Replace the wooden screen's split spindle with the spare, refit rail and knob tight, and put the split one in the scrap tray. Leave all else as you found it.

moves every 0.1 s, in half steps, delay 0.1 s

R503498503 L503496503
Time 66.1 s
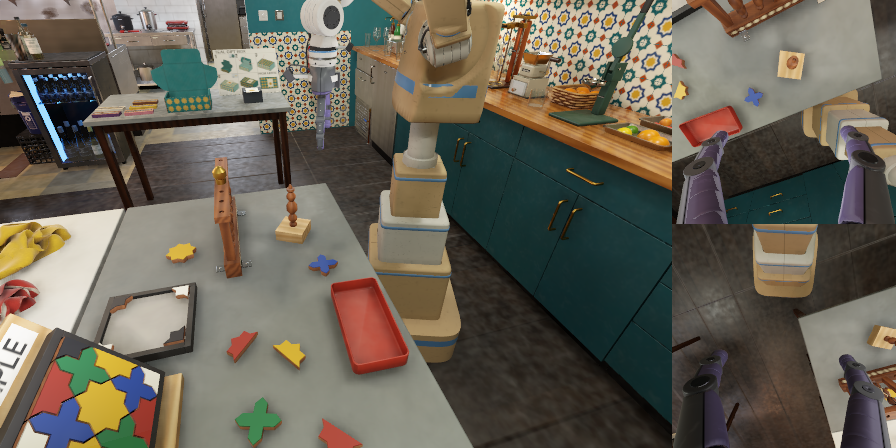C534 R492568556500600500491500400126t500426646i500574647e519488603 L492570450500600500509500600126t500575646i500426647e541480430

B501504499
B504513496
B507526493
B511539490
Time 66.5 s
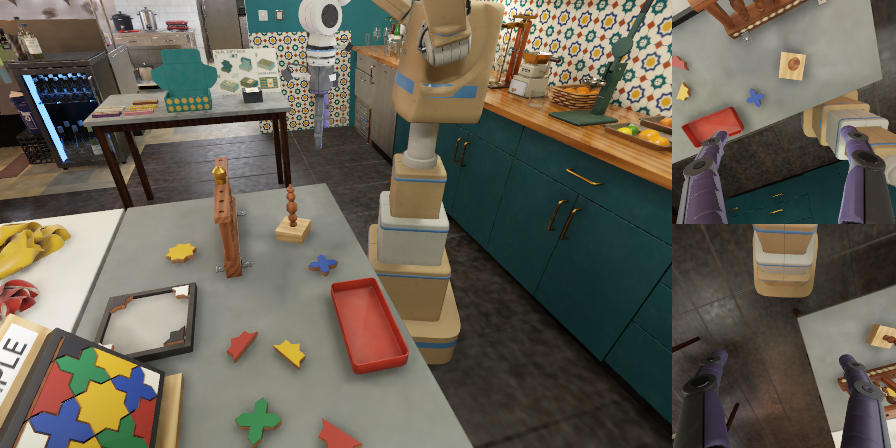C534 R491568554500600500490500400126t500426646i500574647e518488601 L491569448500600500510500600126t500575646i500426647e539480428

B514550487
B517558484
B518561483
B519564483
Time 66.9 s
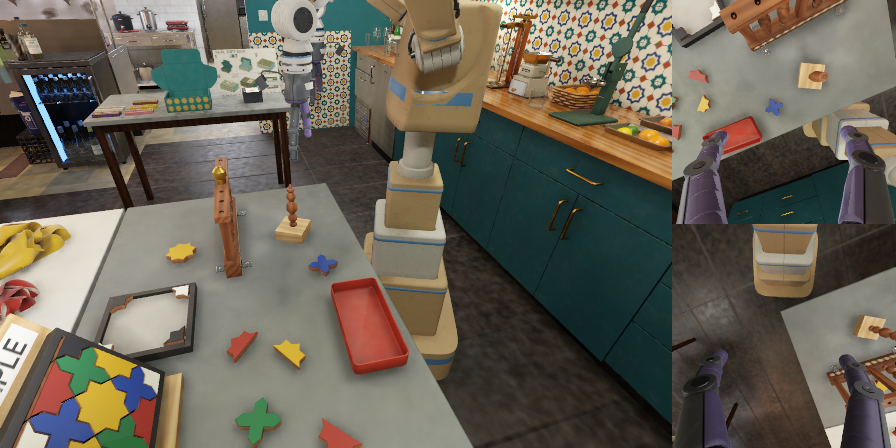C534 R483568536500600500487500401126t500426646i500574647e513488584 L478570430500600500513500599126t500575646i500426647e528480411

B517561484
L504496504 B515554485
B513546487
B510535491
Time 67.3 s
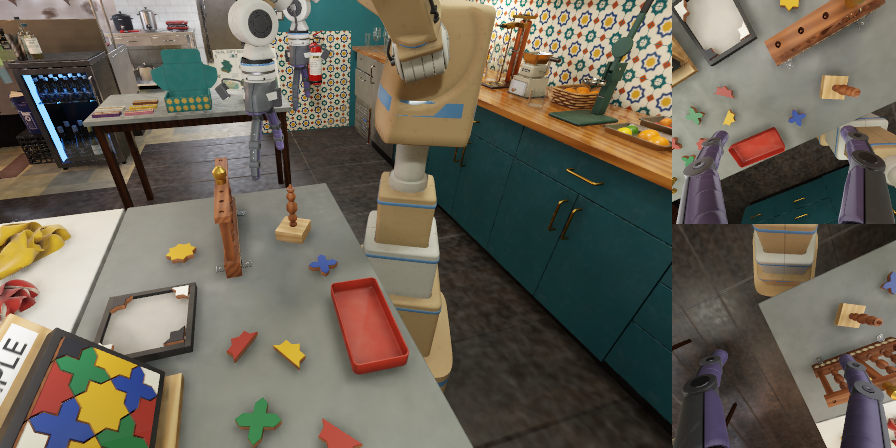C534 R473568517500600500482500402126t500426646i500574647e505488564 L464570412500600500518500598126t500575646i500426647e512480390

B506521495
hold
hold
hold
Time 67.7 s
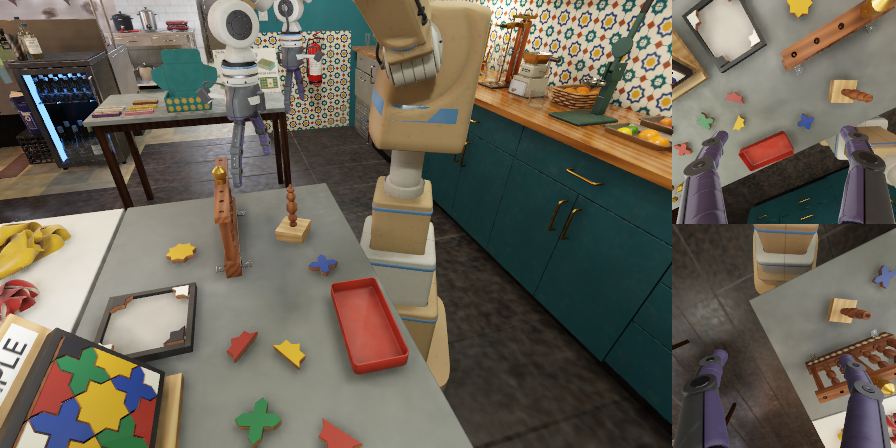C534 R469568512500600500481500402126t500426646i500574647e501488557 L459570406500600500519500598126t500575646i500426647e505480381

hold
hold
hold
hold
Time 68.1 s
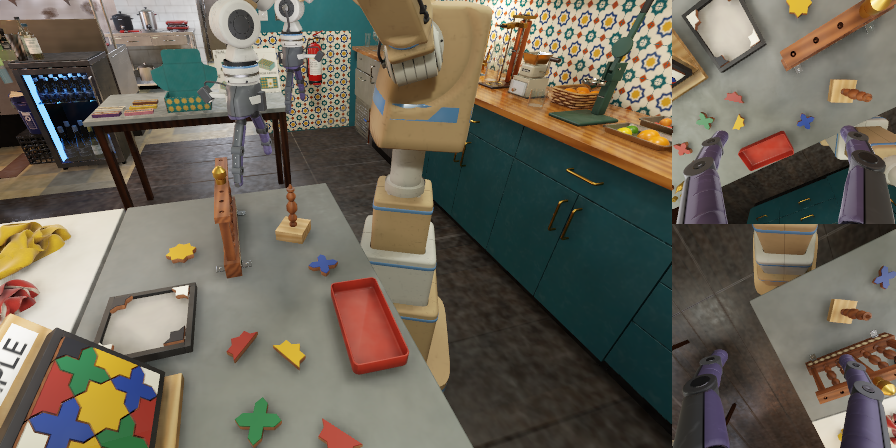C534 R470568511500600500481500402126t500426646i500574647e502488555 L459570406500600500519500598126t500575646i500426647e505480381

hold
hold
hold
hold
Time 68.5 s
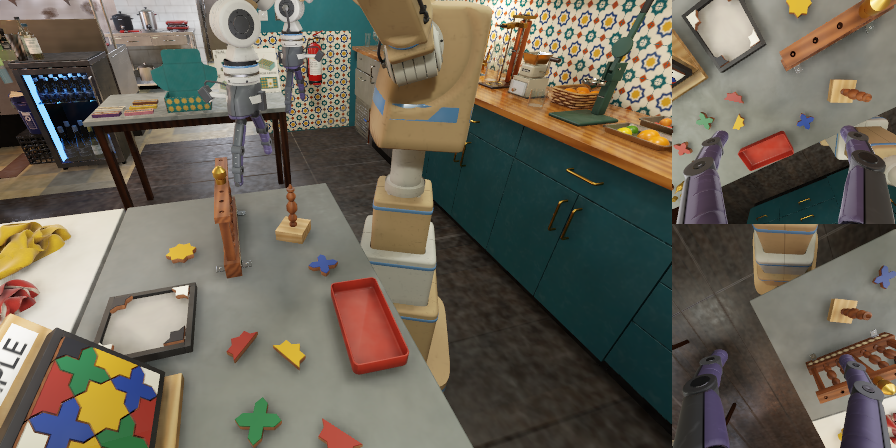C534 R470568512500600500481500402126t500426646i500574647e502488556 L459569407500600500519500598126t500575646i500426647e505480381

B498505507
B495514522
B490524539
B485533554
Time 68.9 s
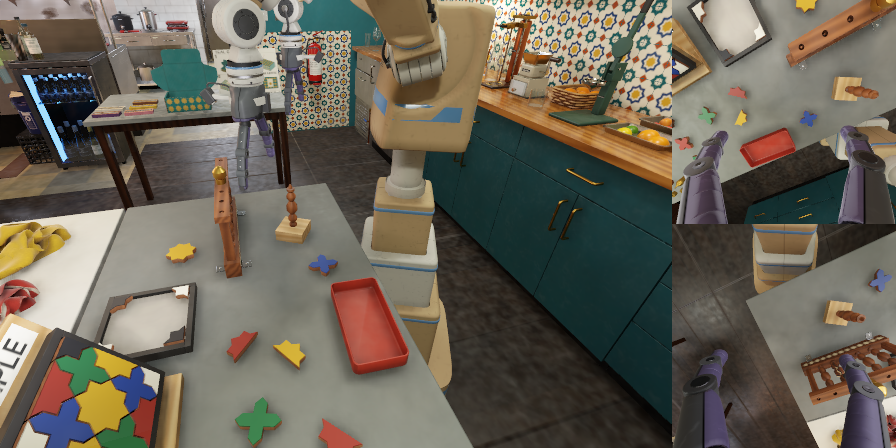C534 R470568506500600500485500401126t500426646i500574647e501488552 L463569400500600499515500599126t500575646i500426647e509480377

B482539564
B481542569
B481541568
B483537561
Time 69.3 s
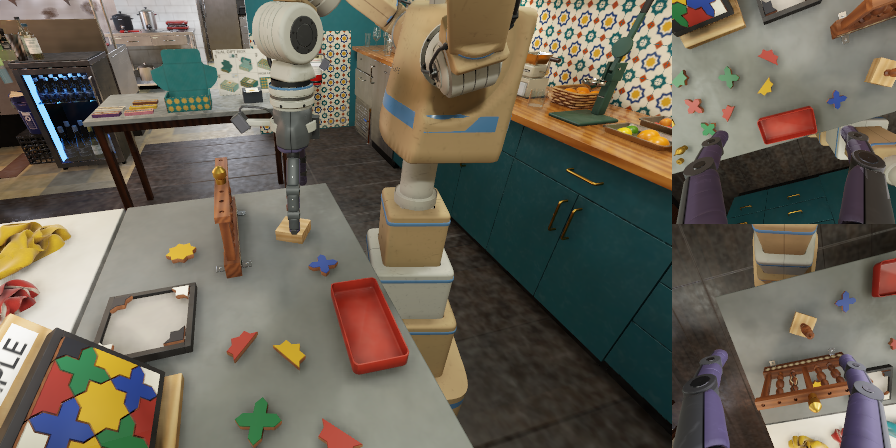C534 R475568471500600500503500400126t500426646i500574647e497488526 L488570366500600500497500600126t500575646i500426647e534480355

B488528547
B492519531
B497509515
B500510515
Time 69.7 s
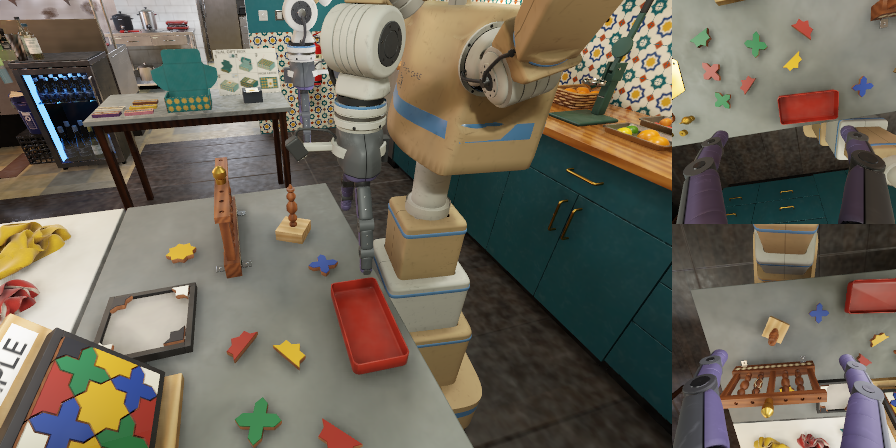C534 R481568452500600500515500401126t500426646i500574647e496488506 L506570349500600500485500599126t500575646i500426647e557480342

B503518527
B504528543
B504537557
B504543566
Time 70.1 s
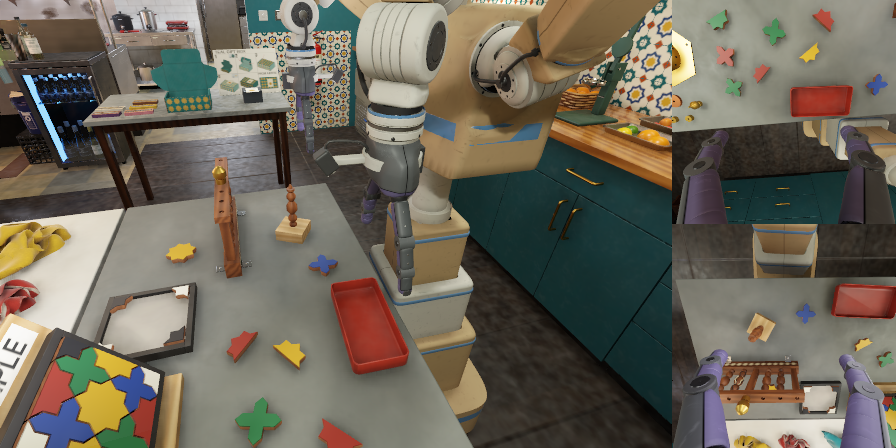C534 R483568436500600500524500403126t500426646i500574647e494488491 L517569336500600500476500597126t500575646i500426647e567480334

B505544569
B505542565
B504536556
B503527542
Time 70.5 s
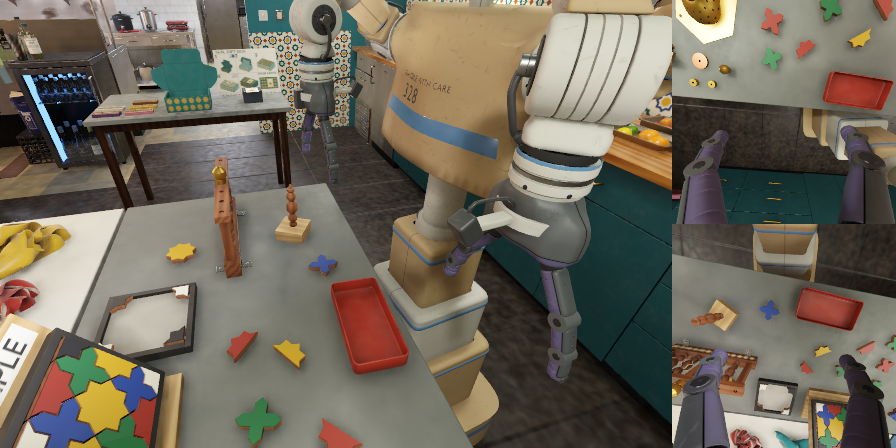C534 R492568402500600501542501409126t500426646i500574647e492488461 L545570310500600500458500591126t500575646i500426647e594480319

B502516525
hold
hold
hold
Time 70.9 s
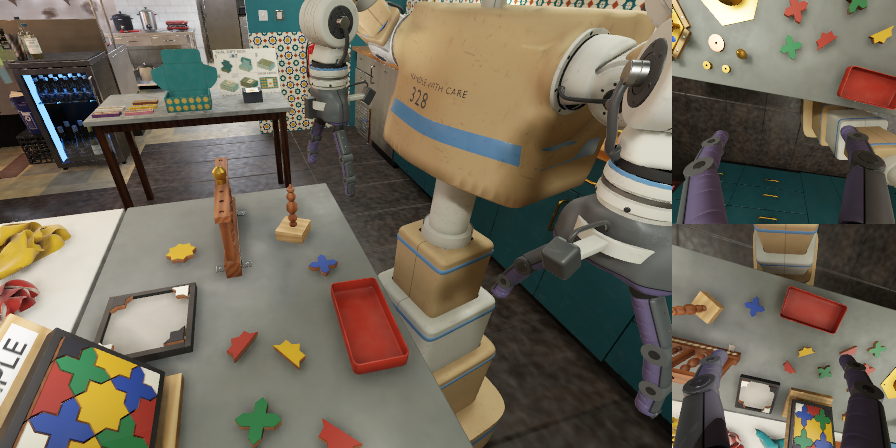C534 R496568392500600500547500412126t500426646i500574647e492488448 L555570304500600500453500588126t500575646i500426647e606480314

hold
hold
hold
hold
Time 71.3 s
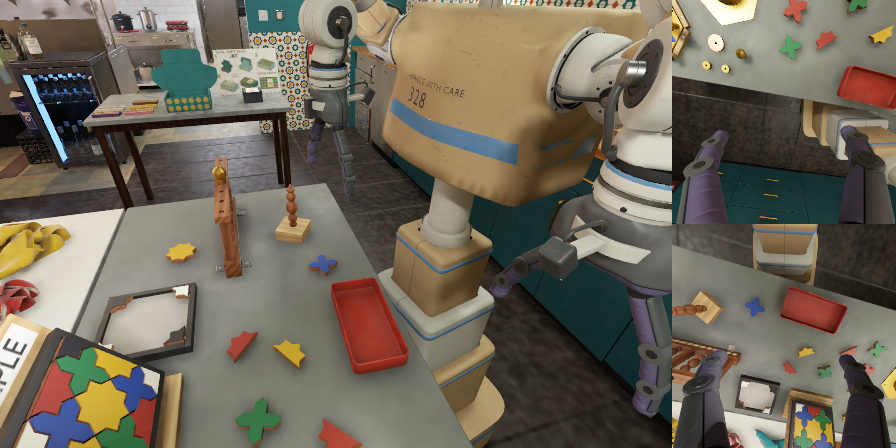C534 R496568392500600500547500412126t500426646i500574647e493488447 L555570304500600500453500588126t500575646i500426647e606480314

hold
hold
hold
R483502517500512500500t500505500i500494500e492496511
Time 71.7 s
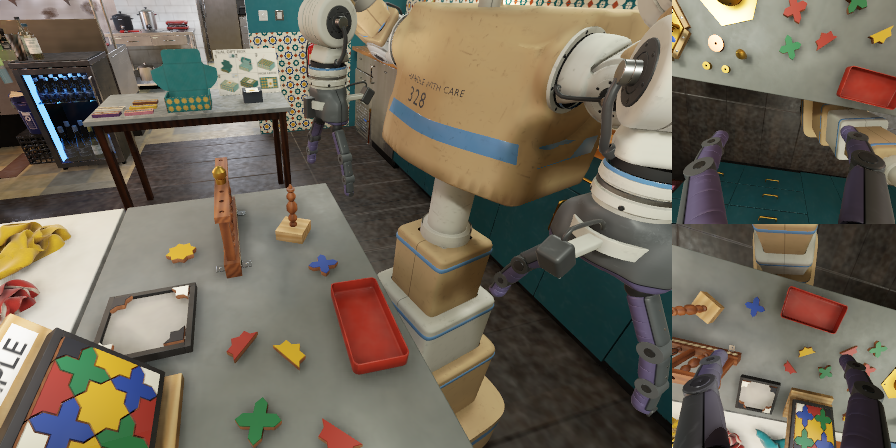C534 R496568393500600500547500412126t500426646i500574647e493488447 L554569304500600500453500588126t500575646i500426647e606480314

R462506536500524500500t500512500i500488500e479488530
R447510551500532500500e468488541
R442512555500534500500t500510499i500490499e462498541
R441512554500536500500t500507500i500489500
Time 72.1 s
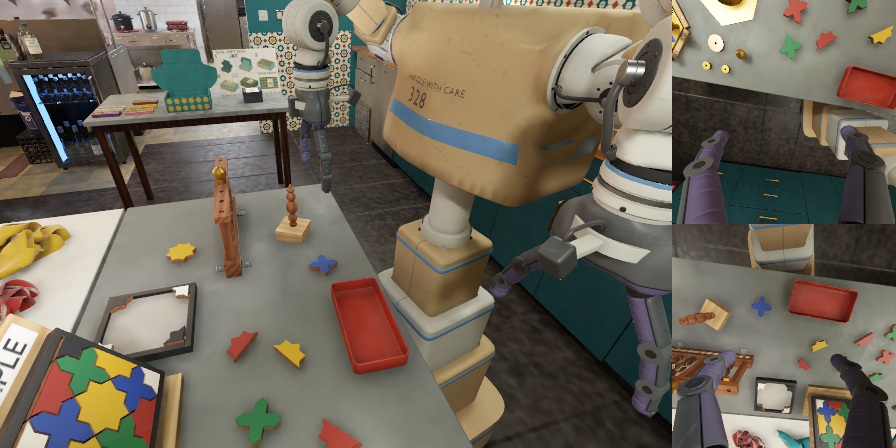C534 R488570400500600500531500405109t500437646i500562647e489486453 L554569304500600500453500588126t500575646i500426647e606480314

R441512551500536500500t500506500i500489500
R441512551500536500500t500505500i500488500
R441512554500536500500t500506500i500489500
R439512555500538500500t500507500i500488500
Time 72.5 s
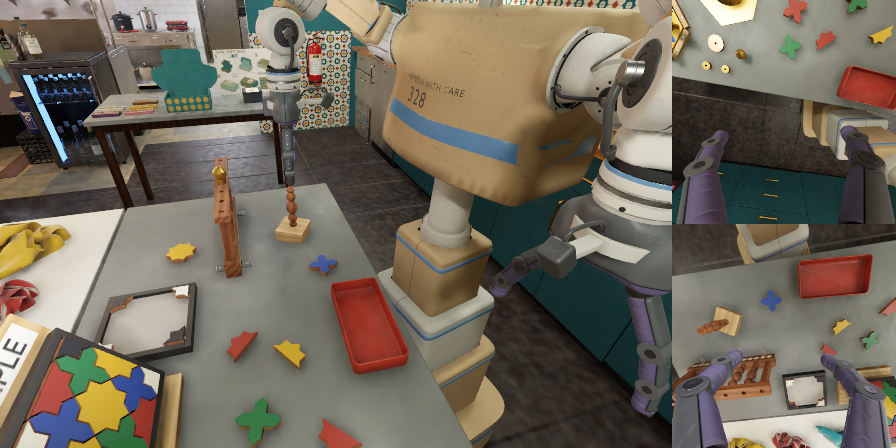C534 R475573410500600500506500400088t500445646i500549647e480488462 L554570304500600500453500588126t500575646i500426647e606480314

R441512554501538501500t500508500i500488500
R441512554501536501500t500508500i500488500
R442512553500536500500t500508500i500494500
R438512554499538501500t500508500i500495500e480512537
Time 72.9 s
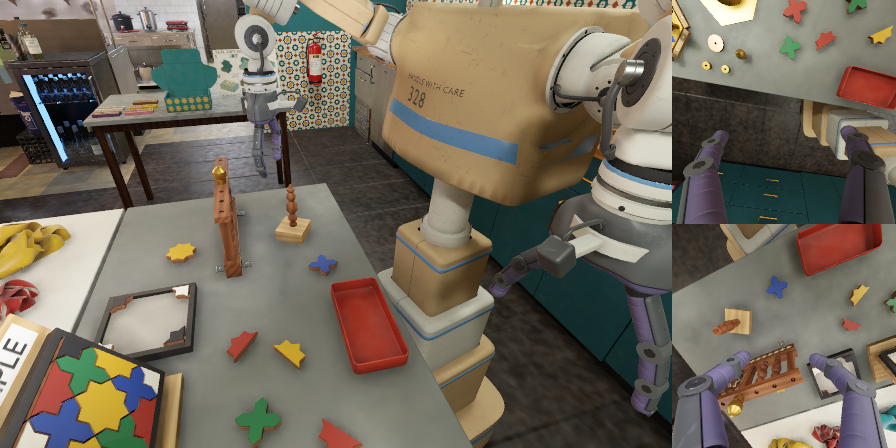C534 R463576420501600500480500402065t500454646i500536647e473491471 L554570304500600500453500588126t500575646i500426647e606480314

R439512553500536503500t500508500i500496500
R442512553501536501500t500507500i500499500
R441512554500538500500t500510498i500483496
R439512553500536500500t500504500i500498500
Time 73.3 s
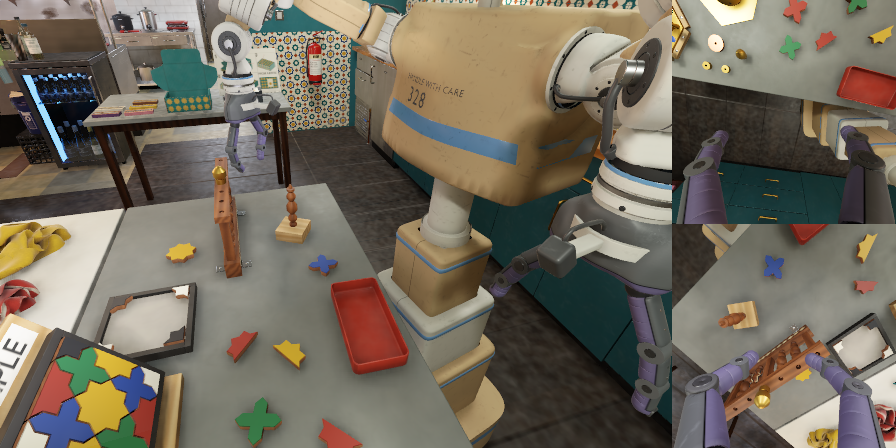C534 R450579430500600500455500411052t500463646i500532647e470494479 L554570304500600500453500588126t500575646i500426647e606480314

R438512554500536500500t500505500i500494499
R441512554500536503500t500501501i500507502
R442512553500536503500
R441512554500538503500
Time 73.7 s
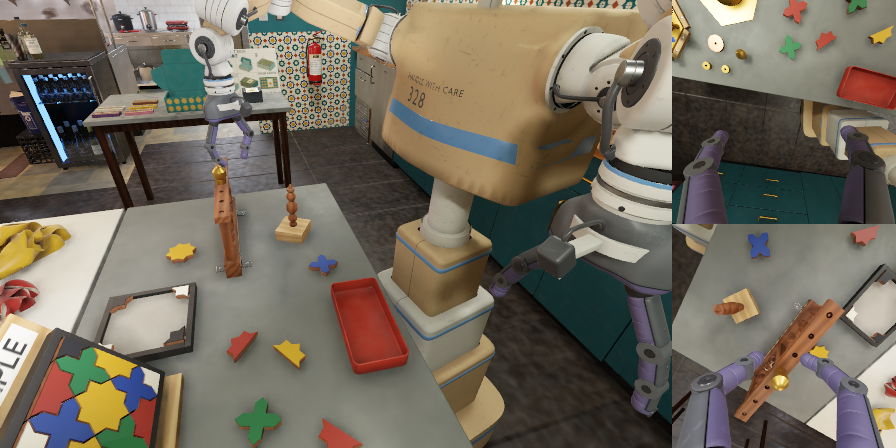C534 R437582441500600500433500426042t500469646i500528646e467498485 L554570304500600500453500588126t500575646i500426647e606480314

R441512551500536500500i500502500
R445512550500534500500
R455510540500528500500
R475506526500516503500
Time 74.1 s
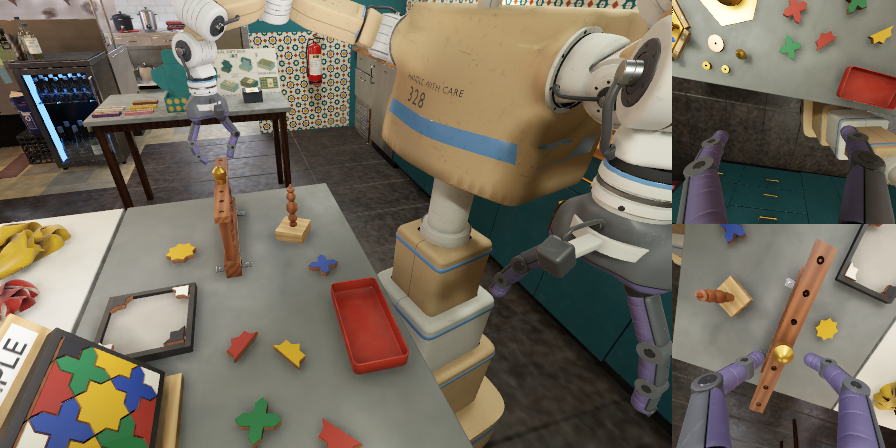C534 R425585451501600500417501445046t500469646i500531647e465502486 L554570304500600500453500588126t500575646i500426647e606480314

R492500511500506503500e501498493
hold
hold
hold
